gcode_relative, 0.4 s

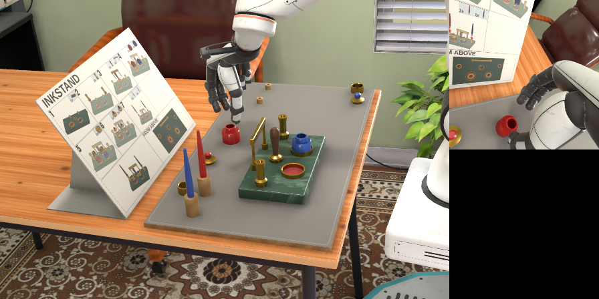R 605 -28 837, 0 0 -100, 76 -64 0, 54, tips 21 29 177, 34 104 178, 9 105 178, -14 57 94, -31 56 85. Camera -6 1199 1513, 40 -77 -50, -91 -41 -8

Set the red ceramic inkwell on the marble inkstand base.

G91 G1 X0.4 Y0.1 Z-43.8 A0.0 B0.0 C0.0 S54.3
